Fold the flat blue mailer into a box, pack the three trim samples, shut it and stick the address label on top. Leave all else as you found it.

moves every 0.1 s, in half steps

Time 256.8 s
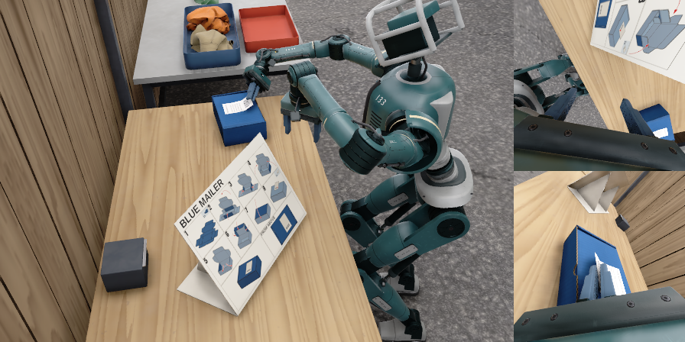C538 R481746674474535410440421487011e570715717 L524710560502599514412496547080e552670485

R500498500500500500500
R500498500
R500498504
R505494518
R512486533
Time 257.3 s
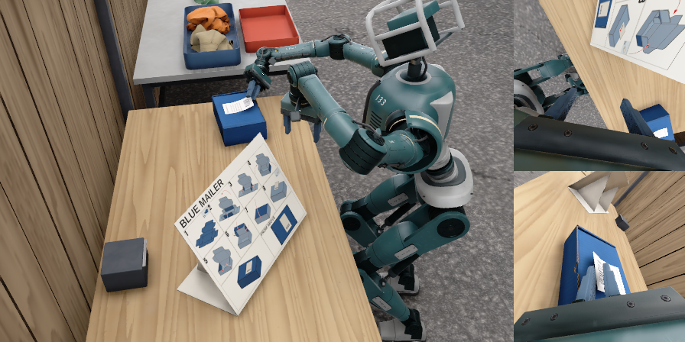C538 R482745676474535410440421487014e571714717 L524710560502599514412496547080e552670485

R514482545
R514482545
R509488528
R502496510
hold
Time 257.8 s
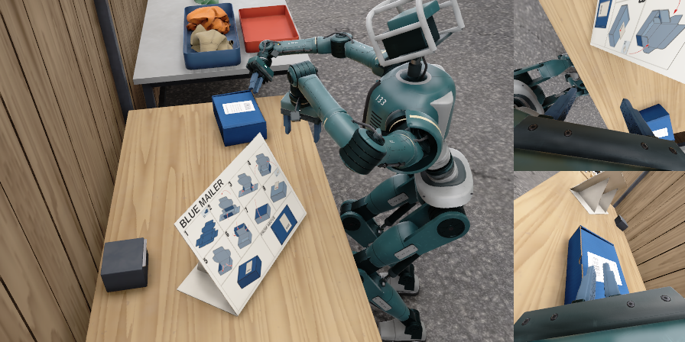C538 R484742684474535410440421487014e573713719 L524710560502599514412496547080e552670485

hold
R492464492514498505522e496464502
R481428485533494510500e486436495
R473414477549492514500e475426485
R465422474559490515500e467426472
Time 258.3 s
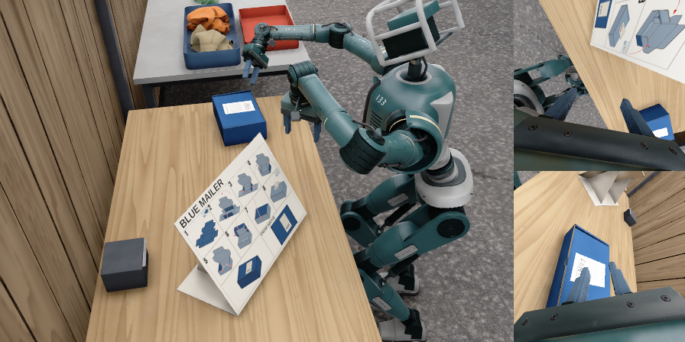C538 R479728680474556422448424462036e570702717 L524710560502599514412496547080e552670485

R461428474565490519500
R459430476565490519500
R461446478563490519500
R461468480563490519500
R459500482565488517500
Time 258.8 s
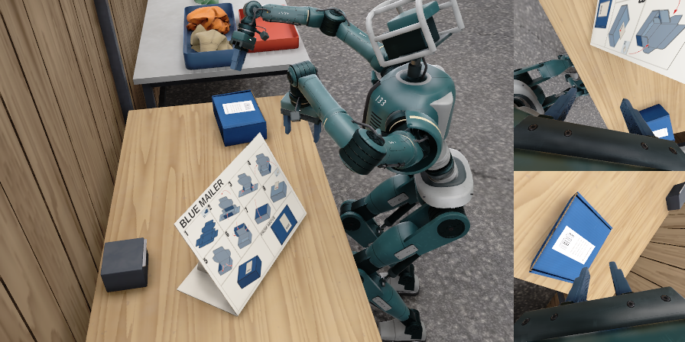C538 R468714674467587463466453419036e561683705 L524710560502599514412496547080e552671485

R459530482565488513500
R463570480556488505500
R467602482548488500500
R471622487540488496500e462520462
R478618491532490498500
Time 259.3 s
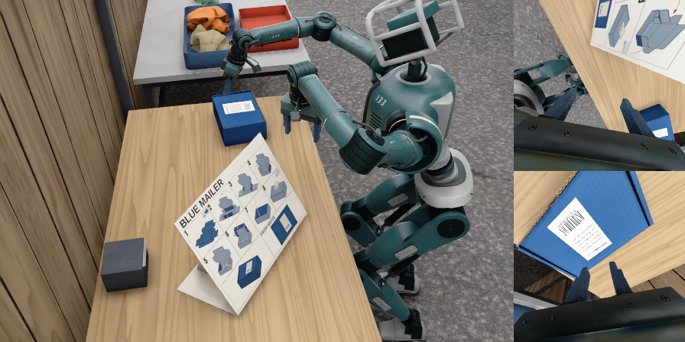C538 R459738669467594503479495402036e551682693 L524710560502599514412496547080e552670485

R490590494518496499500
R498560498
R500542500
R500538500
R500524500
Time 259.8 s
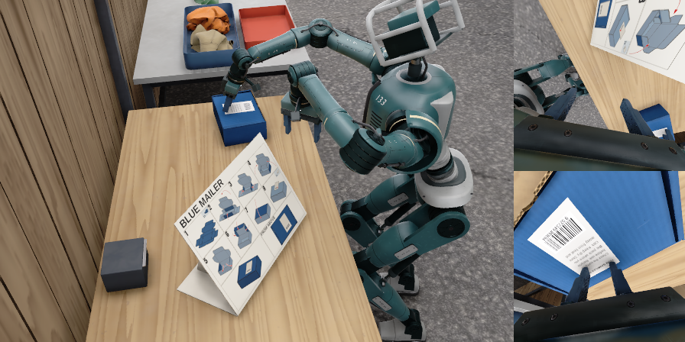C538 R459751669466594507480500402036e548688691 L524710560502599514412495547080e552670485

R502514502
R502500502
R506484502
R528482507
R549494510
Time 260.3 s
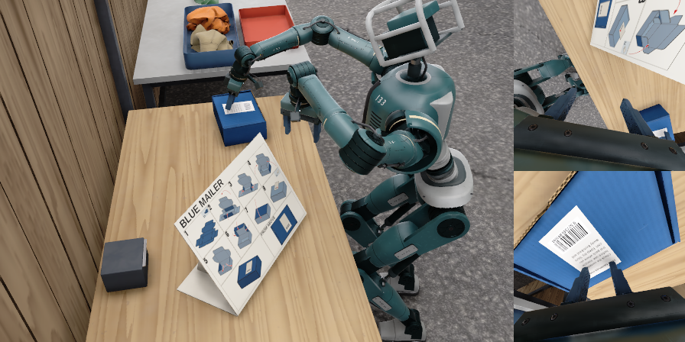C538 R461749669467594507480500402036e550686694 L523710560502599514412496547080e552670485

R537516510
R512532503
R500524500
R500514500
R500500500
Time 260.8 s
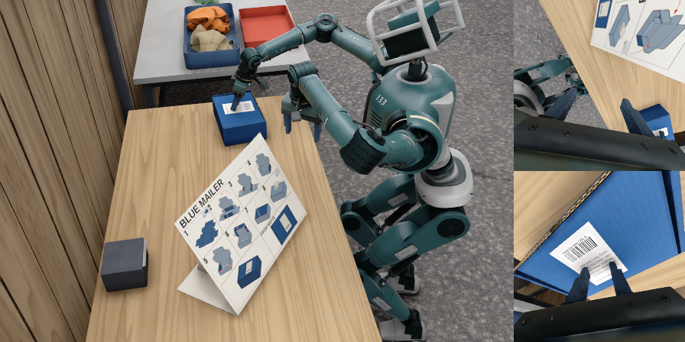C538 R466751671466594507480500402036e553686698 L524710560502599514412495547080e552670485

R504486500
R526484505
R549492510
R537516510
R512530503
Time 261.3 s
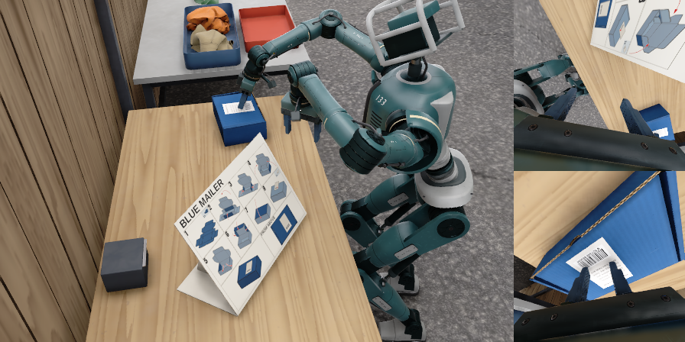C538 R473751672466594507480500402036e558684703 L524710560502599514412496547080e552670485

R500526500
R500516500
R500500500e498492494
R504486500
R528484505
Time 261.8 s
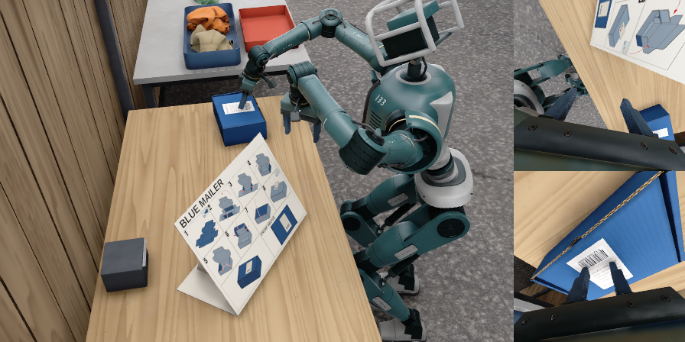C538 R474749672466594507480500402036e558683703 L523710560502599514412496547080e552670485

R549494510
R537516510
R512532503
R500524500
R500518500
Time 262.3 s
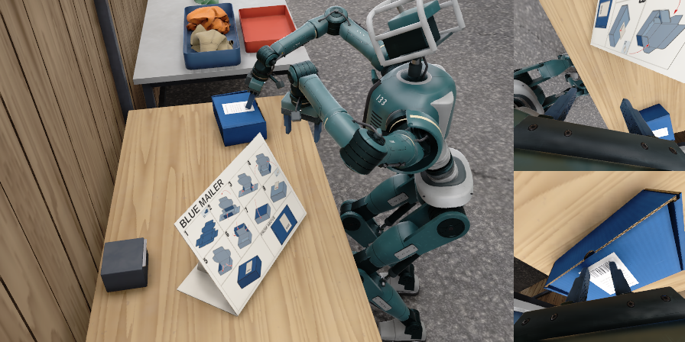C538 R480751674465594507480499402036e563684708 L524710560502599514412495547080e552670485

hold
hold
R504472498500498496524
R512428495500498496540
R534402490502500500540e534456506
R561410485502500500540e547458514
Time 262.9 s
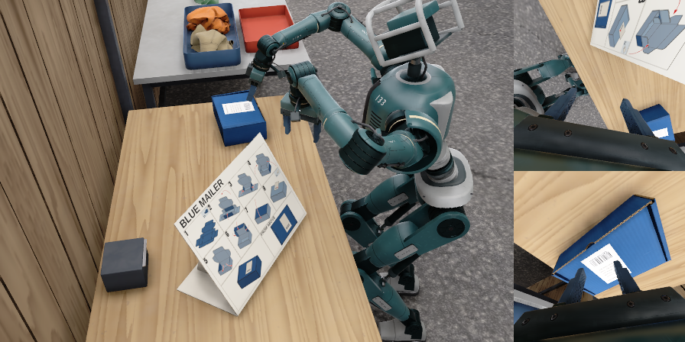C538 R483739673467594507480500402056e567678708 L524710560502599514412496547080e552670485

R573420482500500500534e553466519
R571430485e549474518
R546456490
hold
hold
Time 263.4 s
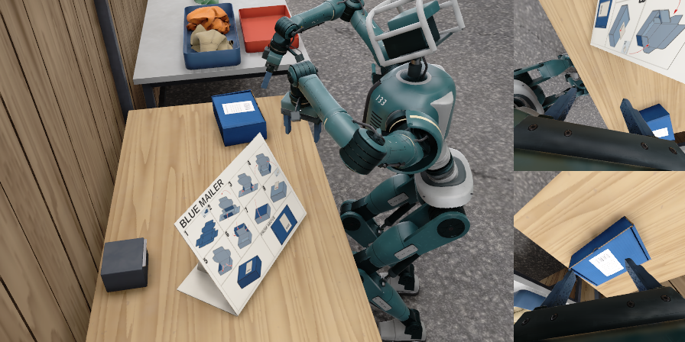C538 R497724670466594507480500402090e577673712 L524710560502599514412496547080e552670485

hold
hold
hold
R500500500
hold
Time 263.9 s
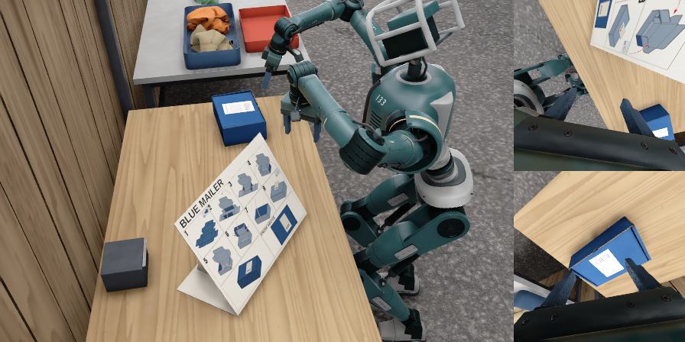C538 R497724670466594507480500402090e577673712 L524710560502599514412496547080e552670485

hold
hold
hold
hold
hold
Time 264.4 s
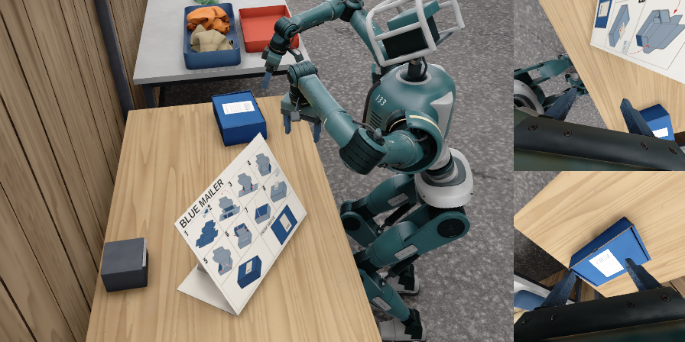C538 R497724670466594507480500402090e577673712 L524710560502599514412496547080e552670485

done
